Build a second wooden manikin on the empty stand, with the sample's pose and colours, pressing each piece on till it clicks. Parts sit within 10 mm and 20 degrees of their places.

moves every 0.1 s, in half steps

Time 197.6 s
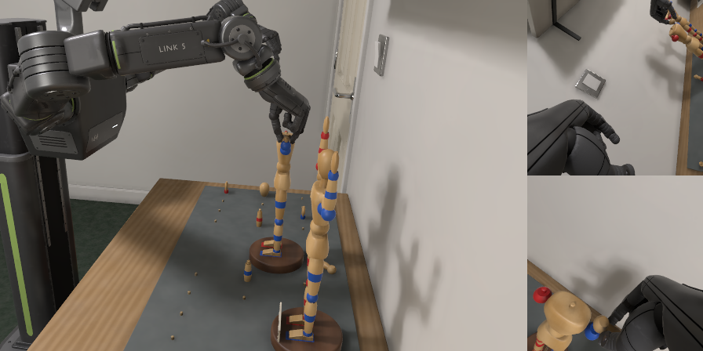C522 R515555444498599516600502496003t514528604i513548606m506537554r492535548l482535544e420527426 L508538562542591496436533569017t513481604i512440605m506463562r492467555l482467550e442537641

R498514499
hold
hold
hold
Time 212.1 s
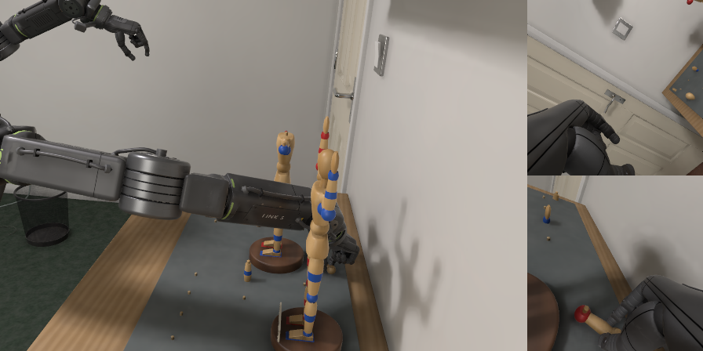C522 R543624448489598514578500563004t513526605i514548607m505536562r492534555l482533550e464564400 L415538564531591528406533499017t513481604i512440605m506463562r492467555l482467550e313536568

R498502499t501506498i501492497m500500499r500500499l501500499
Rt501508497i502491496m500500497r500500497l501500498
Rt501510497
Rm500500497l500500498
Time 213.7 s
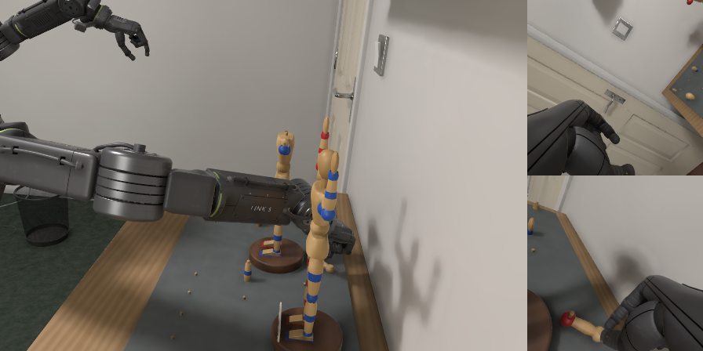C522 R542617445502598519584488553000t513531604i514543605m505536560r492534553l482532548e460558387 L415538564531591528406533499017t513481604i512440605m506463562r492467555l482467550e313536568

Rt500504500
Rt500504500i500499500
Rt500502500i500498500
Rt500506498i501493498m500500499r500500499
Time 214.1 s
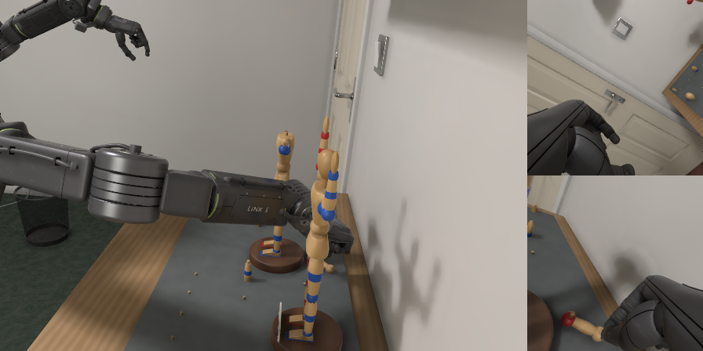C522 R541616444504598521584486552000t513533605i514543605m505537562r492534555l482532550e459557385 L416538565531591528406533499017t513481604i512440605m506463562r492467555l482467550e313536568

R498500501499498502500i501492497m500500498l501501499
R501502511496494505500t500500499i500500499m500500499
R503506520495488509500t500490500i499512501r500500501l500501500
R505510524492482514500t500485500i498519500m500500501l500500501
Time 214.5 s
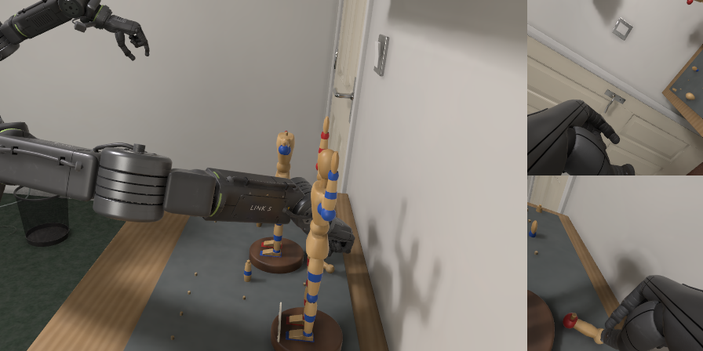C522 R541616446500598519582489556000t513529604i514547605m505537561r492534555l482533549e460558387 L415538564531591528406533499017t513481604i512440605m506463562r492467555l482467550e313536568

R506514523491478516500
R506518516491478516500
R505520512492480512500i500504500
R502516507
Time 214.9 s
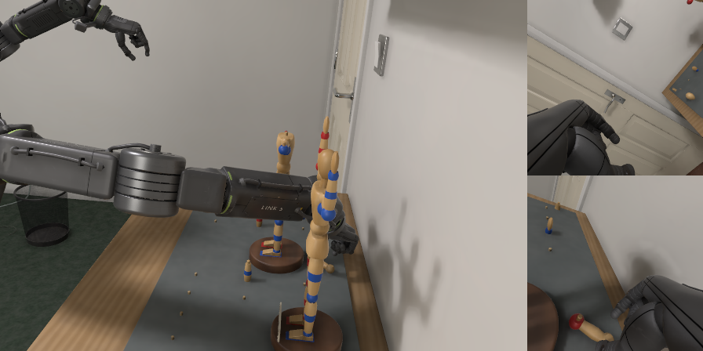C522 R542619448490599514576499565018t512518604i513561605m505537562r492534555l482533550e463561396 L416538564531591528406533499017t513481604i512440605m506463562r492467555l482467550e313536568

hold
hold
R498500499500498500500
hold
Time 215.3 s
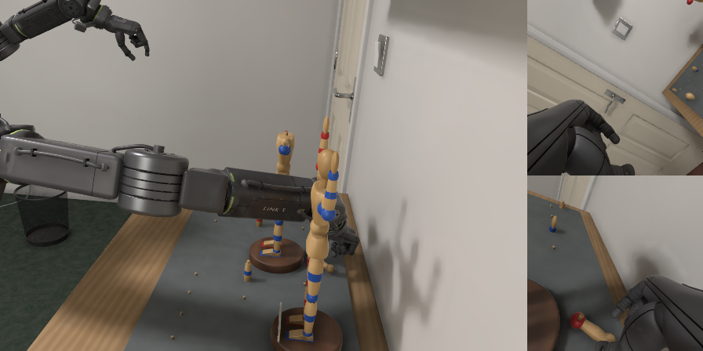C522 R542620449489599513575500567019t512518604i513561605m505537562r492534555l482533550e464562399 L415538564531591528406533499017t513481604i512440605m506463562r492467555l482467550e313536568

hold
hold
R496514499500502500500t500505500i500496500
R496528499t500506500i500495500
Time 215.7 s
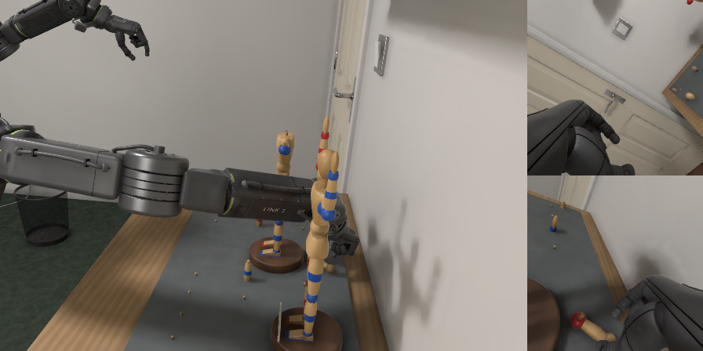C522 R542621449489598513575500567016t512520604i513559605m505537562r492534555l482533550e464562399 L415538564531591528406533499017t513481604i512440605m506463562r492467555l482467550e313536568

R496532499
R498528499t500505500i500495500
R498518499t500504500i500495500
Ri500495500
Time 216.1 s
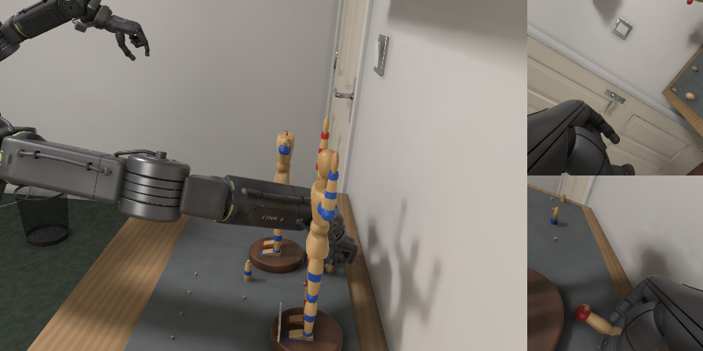C522 R542625449489598513575500566007t513526604i513554605m505537562r492534555l482533550e464565400 L416538564531591528406533499017t513481604i512440605m506463562r492467555l482467550e313536568

Rt500504500i500495500
Rt500504500i500495500
Rt500504500i501495500
Rt500503499i500496499
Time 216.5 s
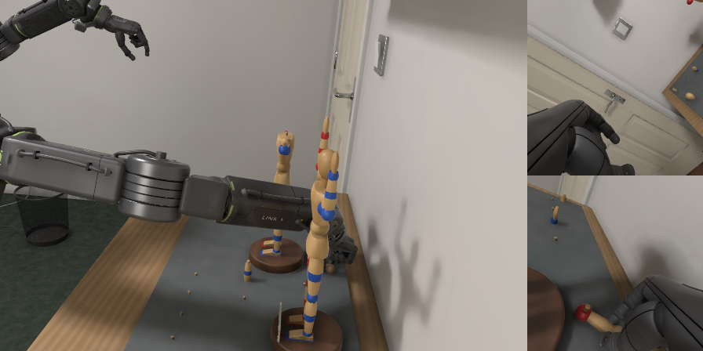C522 R542625449489598513575500566003t513528605i513550606m505537562r492534555l482533550e464565400 L415538564531591528406533499017t513481604i512440605m506463562r492467555l482467550e313536568

Rt501507497i501492497m500500498r500500498l500500498
Rm500500497
Rt501510497i502491497r500500497
Ri501492498m500500497l501500498
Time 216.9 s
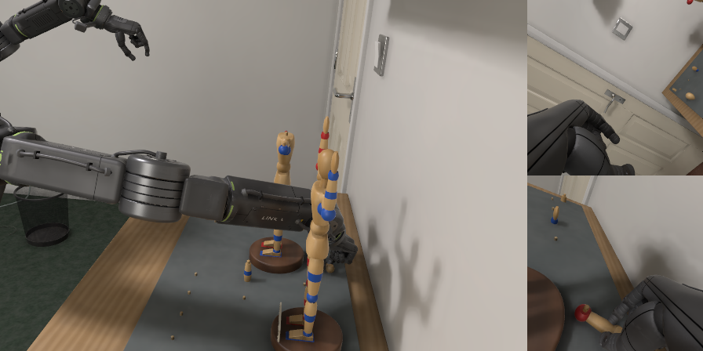C522 R542625449489598513575500566002t513528604i513549605m505537559r492534553l482533548e464565400 L416538564531591528406533499017t513481604i512440605m506463562r492467555l482467550e313536568

Rt501509498r500500498
R498494499m500500497r500500498l500500498
R498490499
R498482499m500500498r500500498l500500498
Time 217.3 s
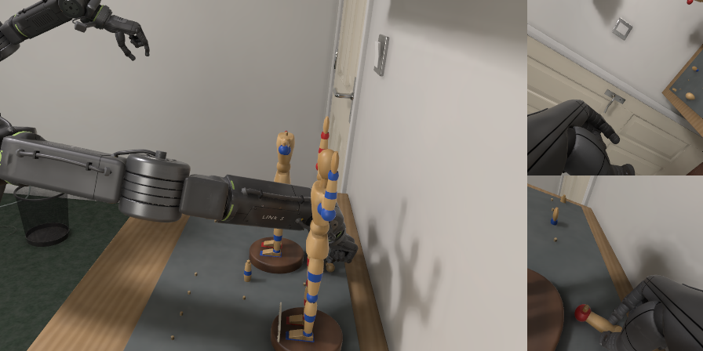C522 R542624449489598513575500566002t513528604i513549606m505537557r492534551l482533546e464565400 L416538564531591528406533499017t513481604i512440605m506463562r492467555l482467550e313536568

R498476499m500500498l500501498
R499476496501506496500
R500480487502514492500r499501499
R498480477504522485500
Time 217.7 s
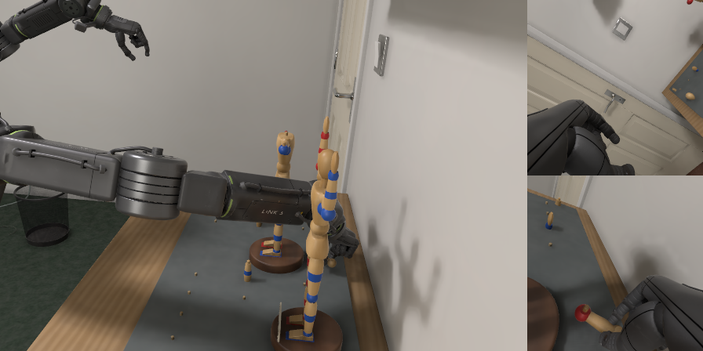C522 R543621448492599514578498563003t513528604i513549606m505537555r492534549l482534544e463563398 L416538565531591528406533499017t513481604i512440605m506463562r492467555l482467550e313536568

R491474468505526476500e476460424 Le506498500
R467458455505522470500e459456392
R440444449506512466500r500501499e441472368
R411430447509500469500
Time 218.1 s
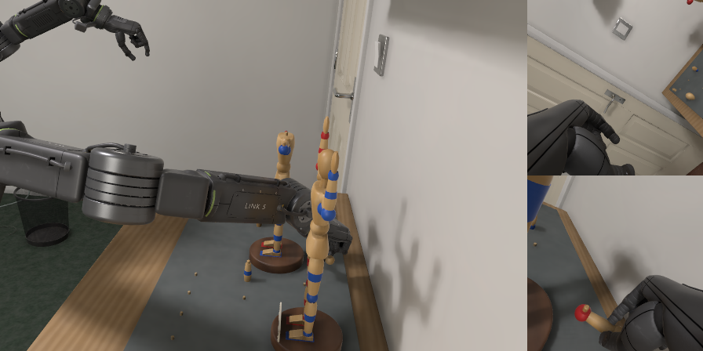C522 R538614441509598516583484554002t513528604i513549606m505537555r491535549l482534544e458557382 L416538564531591528406533499017t513481604i512440605m506463562r492467555l482467550e313536568

R393420452512492474500
R386414461518490482500
R386412471522494490500
R386412490526504495500
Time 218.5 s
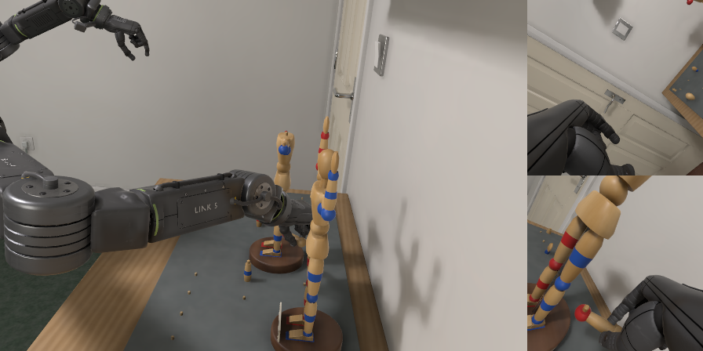C522 R522601435518595525578470555002t513528604i513549606m505537555r491535548l482534544e443560362 L415538564531591528406533499017t513481604i512440605m506463562r492467555l482467550e313537568

R389410509527514500500
R395408532527524502500e454528466
R402406549522530502500
R414402565517534507500
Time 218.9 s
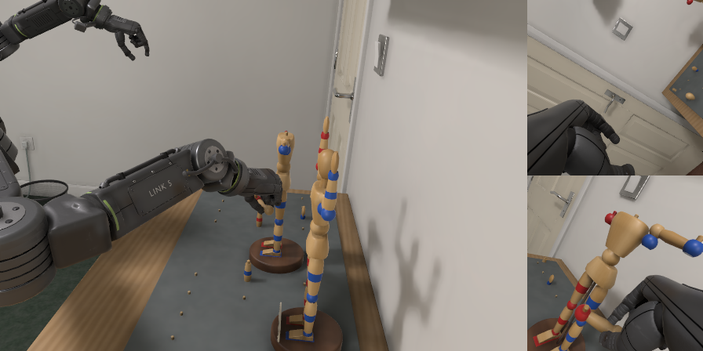C522 R506586441522591535584464540002t513528604i513549606m505537555r491535548l482534544e434565354 L415538564531591528406533499017t513481604i512440605m506463562r492467555l482467550e313537569

R428398575509534511500
R447392580503532518500
R467388584497530524500
R490384585494528529500
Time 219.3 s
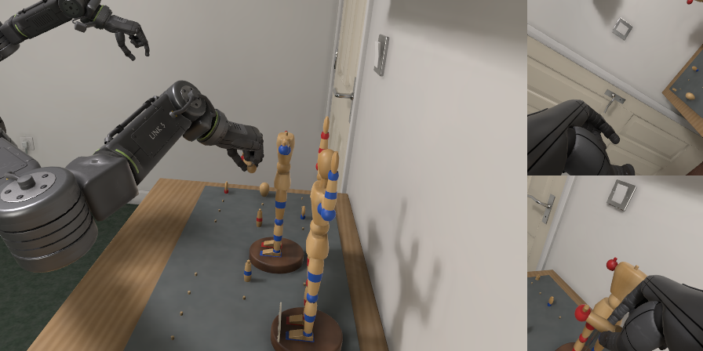C522 R498569453519592534593472524002t513528604i513549606m505537555r491535548l482534544e442558361 L416538564531591528406533499017t513481604i512440605m506463562r492467555l482467550e313537568

R511384582490526535500e581384622
R539392580486528533500e563366633
R564402575485530531500e543358640
R582428561484534525500e522366638
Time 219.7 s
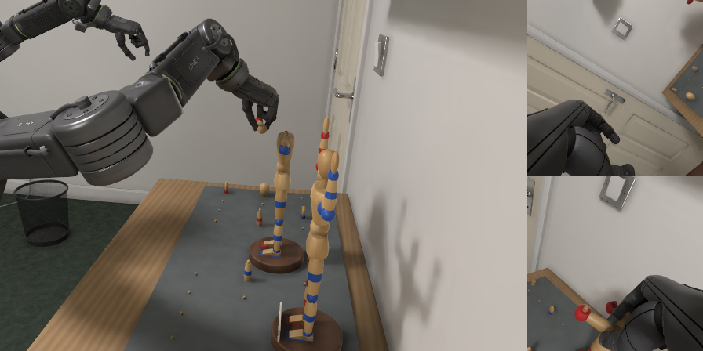C522 R505553465505597525599492511002t513528604i513549606m505537555r491535548l482534544e454540380 L416538565531591528406533499017t513481604i512440605m506463562r492467555l482467550e313537568

R588456547484536518500e508386629
R571492527488532513500e500420600
R549518512491526508500e497450566
R527526502495516503500
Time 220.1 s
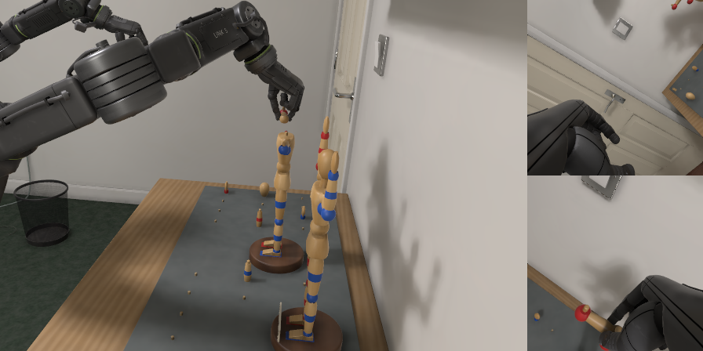C522 R515552470500598518600500495002t513528604i513549606m505537555r491535548l482534544e455525397 L415538565531591528406533499017t513481604i512440605m506463562r492467555l482467550e313537568

hold
hold
hold
hold
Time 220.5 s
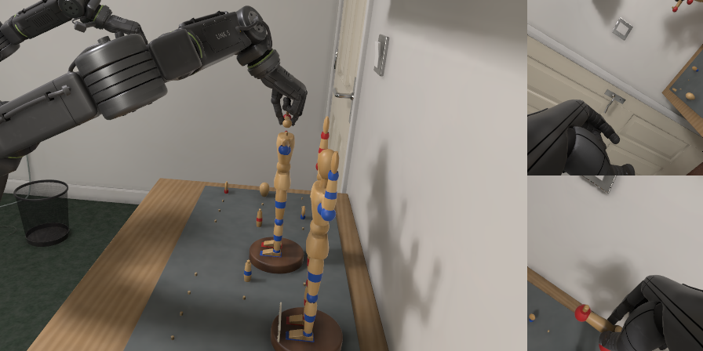C522 R516553470501598518600500493002t513528604i513549606m505537555r491535548l482534544e455524398 L415538565531591528406533499017t513481604i512440605m506463562r492467555l482467550e313537568

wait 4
R499502498
hold
hold
R497504495502504501500
R495506494501508502500
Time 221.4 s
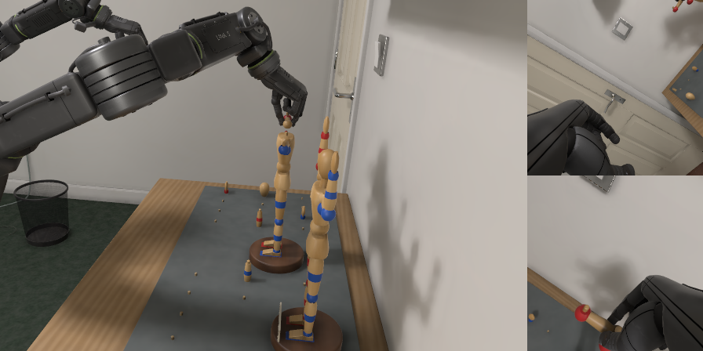C522 R516554470501598518600500492002t513528604i513549606m505537555r491535548l482534544e455524398 L415538565531591528406533499017t513481604i512440605m506463562r492467555l482467550e313537568

R495508494
R497508497
R499510498
R498512499
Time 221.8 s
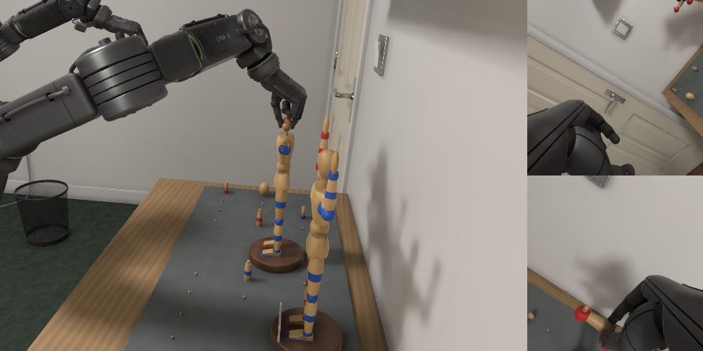C522 R516555469501598518599501489002t513528604i513549606m505537555r491535548l482534544e455525398 L415538565531591528406533499017t513481604i512440605m506463562r492467555l482467550e313537568

R498512499
R496512499
R497510497
hold
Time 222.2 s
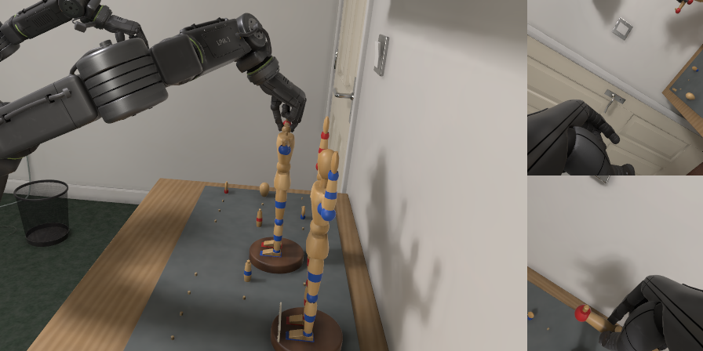C522 R516556469501598518599501489002t513528604i513549606m505537555r491535548l482534544e455525397 L415538565531591528406533499017t513481604i512440605m506463562r492467555l482467550e313537568

hold
hold
R498502499t501504499i501495499
Rt499500500i500499500
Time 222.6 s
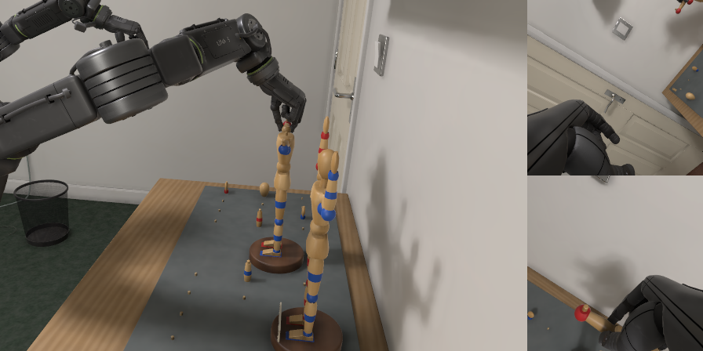C522 R516557469501598518599501489003t513528604i513549606m505537555r491535548l482534544e455525397 L415538565531591528406533499017t513481604i512440605m506463562r492467555l482467550e313537568

Rt500499500i500501500
R498500499t500498500i500502500
Rt500498500i500502500
Rt500497500i499503500
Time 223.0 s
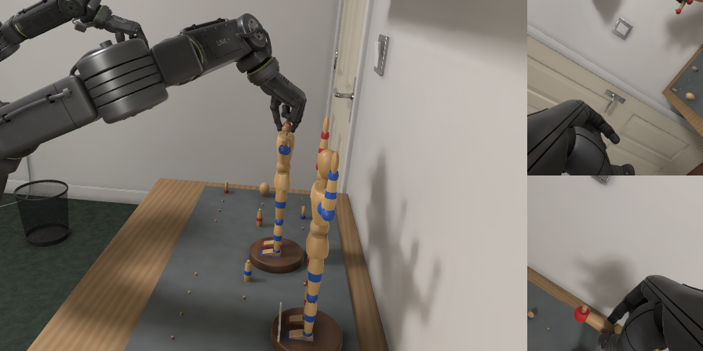C522 R516557469501598518599501489006t513526605i513552606m505537555r491535548l482534544e455525397 L415538565531591528406533499017t513481604i512440605m506463562r492467555l482467550e313537568

Rt500492500i499509499m500499502r500499502l500500501
Ri499509499m500499504r500498503l500500503
Rm500500504r500499505l500499503
Ri500503500m500500503l500500501
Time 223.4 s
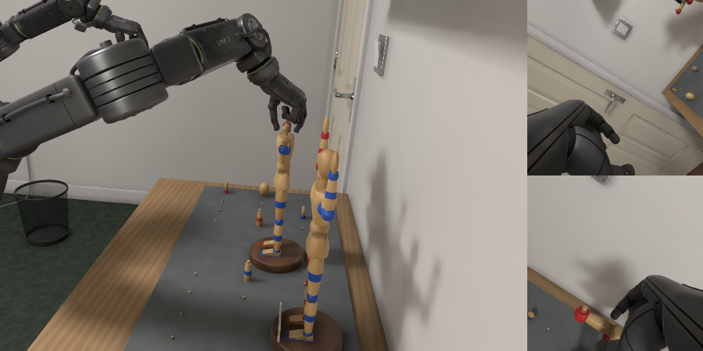C522 R516557469501598518599501489017t513519605i512560605m505536558r491534552l482534547e455525397 L415538565531591528406533499017t513481604i512440605m506463562r492467555l482467550e313537568

Rm500500502r500500503l501499503
Rm500500502
Rm500500502r500500502
Rm500500502l500500502
Rm500500502l500500501
R498498499
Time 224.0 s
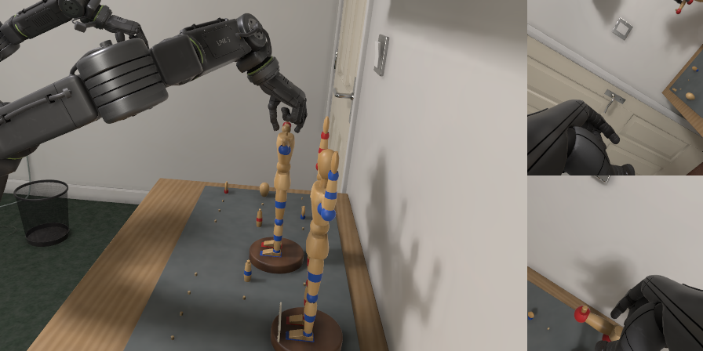C522 R516557469501598518599501489018t513518605i512561605m505536561r491534555l482533550e455525397 L415538565531591528406533499017t513481604i512440605m506463562r492467555l482467550e313537568

R496490499
R496476499
R493470496504494499500
R488476490511486499500
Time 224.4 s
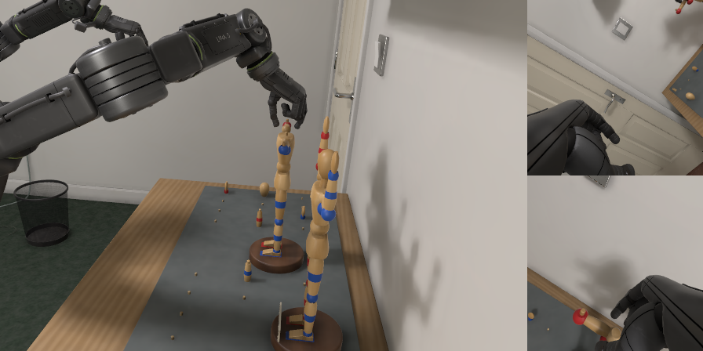C522 R516554469501598518599501490018t513518605i512561605m505536562r491534555l482533550e455525398 L415538565531591528406533499017t513481604i512440605m506463562r492467555l482467550e313537568

R482488484515476498500
R478496481519472499500
R476500481519468499500
R476500481521468500500
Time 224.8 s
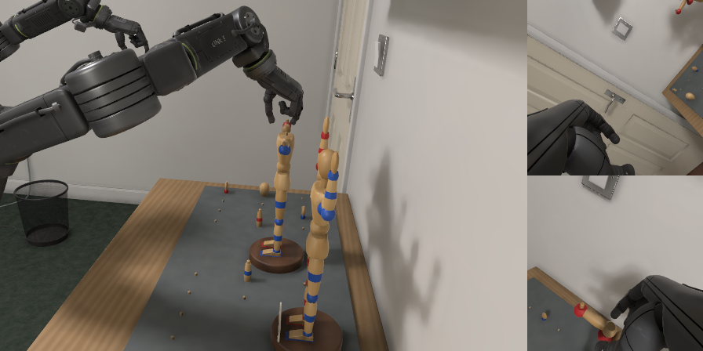C522 R514552468499597526600501501018t513518605i512561605m505536562r491534555l482533550e454529389 L415538565531591528406533499017t513481604i512440605m506463562r492467555l482467550e313537568

R477500485517472499500
hold
hold
hold
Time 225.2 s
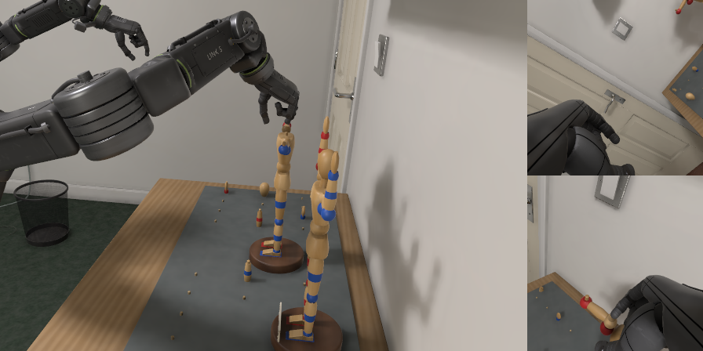C522 R511552466495594533599500515018t513518605i512561605m505536562r491534555l482533550e454533383 L415538564531591528406533499017t513481604i512440605m506463562r492467555l482467550e313537568

hold
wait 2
R499506498
R498514499e498494501
R500520500
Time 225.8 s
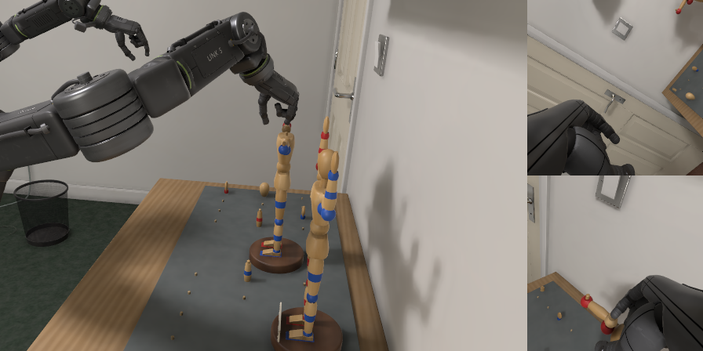C522 R511553466495594533599500516018t513518605i512561605m505536562r491534555l482533550e453533383 L415538565531591528406533499017t513481604i512440605m506463562r492467555l482467550e313537568

R502524501
R502528499
R504532499
R504532499
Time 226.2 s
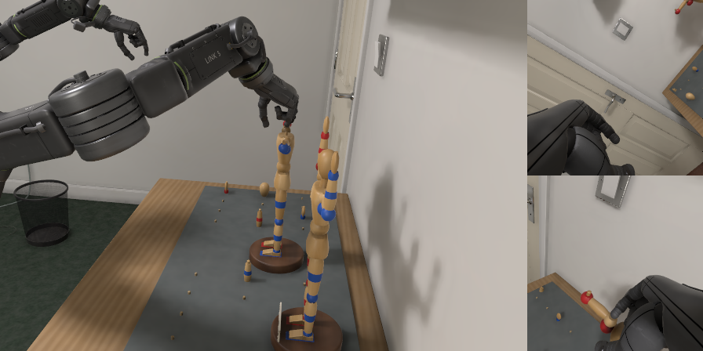C522 R511554466497594534599498516018t513518605i513560605m505536562r491534555l482533550e453533383 L415537564531591528406533499017t513481604i512440605m506463562r492467555l482467550e313537568

hold
hold
hold
R498512499
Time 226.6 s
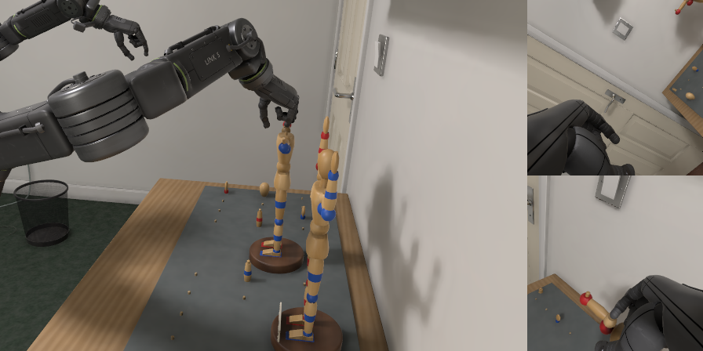C522 R511554466497594535599497516017t513518605i514559604m505536562r491534555l482533550e453534383 L415538565531591528406533499017t513481604i512440605m506463562r492467555l482467550e313537569

R494496498
R494488498i498502502
R493480502
R482472513496494499500i499502501
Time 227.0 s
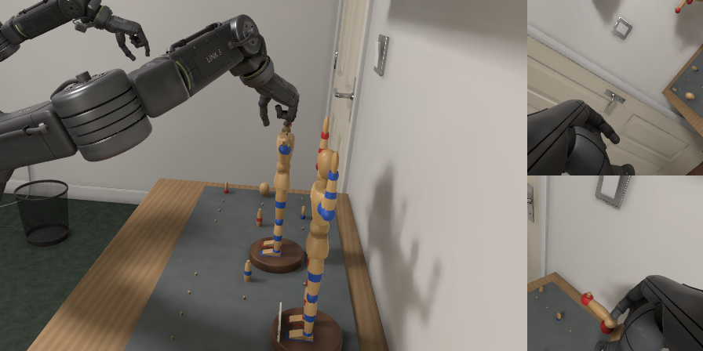C522 R511553466495594534599499515018t513518605i512561606m505536562r491534555l482533550e453533383 L416538565531591528406533499017t513481604i512440605m506463562r492467555l482467550e313537568

R467466528492488493500
R450466542485480487500i501499499
R441468552482474484500e497458532
R438474557480470482500
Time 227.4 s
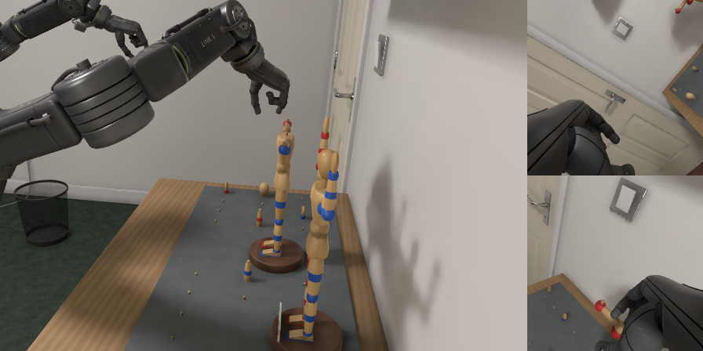C522 R505547471498596527597495524018t513518605i513561606m505536562r491534555l482533550e453529387 L415538564531591528406533499017t513481604i512440605m506463562r492467555l482467550e313537568

R436480556479470479500
R436486554480468475500
R435488552481468474500
R435490552483466474500
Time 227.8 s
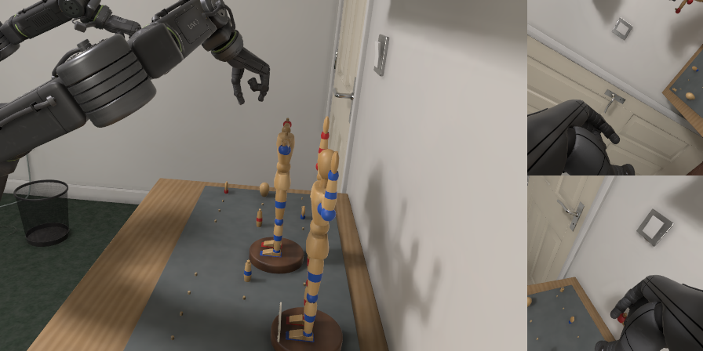C522 R497545479505598518592489539018t513518605i513561605m505536562r491534555l482533550e453524391 L415538565531591528406533499017t513481604i512440605m506463562r492467555l482467550e313536568

R433488551484466475500e492470529
R429484552485466473500e489466530
R426482553487466473500e487466530
R426480553488468471500
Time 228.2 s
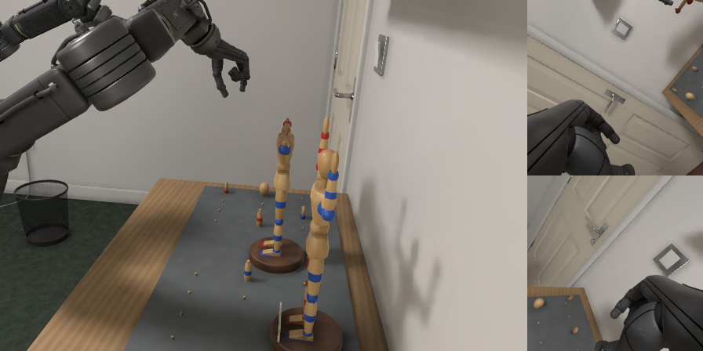C522 R487542487517598510581480556018t513518605i513561605m505536562r491534555l482533550e451519395 L415538565531591528406533499017t513481604i512440605m506463562r492467555l482467550e313537568

R427480551489468472500
R432482549492468471500
R435486546494468471500
R445490540495472474500
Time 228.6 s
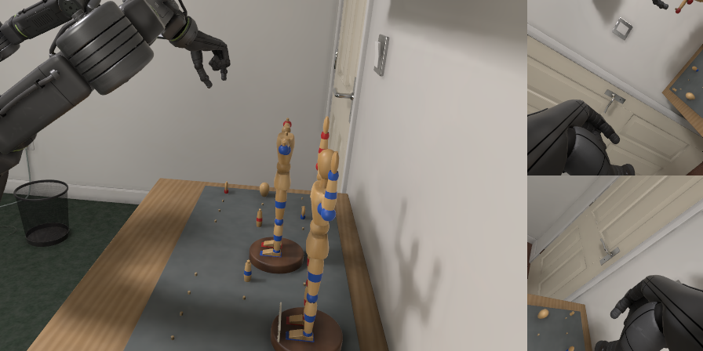C522 R475539496532594509564471572018t513518605i513561605m505536562r491534555l482533550e450515400 L415538565531591528406533499017t513481604i512440605m506463562r492467555l482467550e313537568

R456494531496476478500
R471498521e492486512
hold
R493502502501496498500
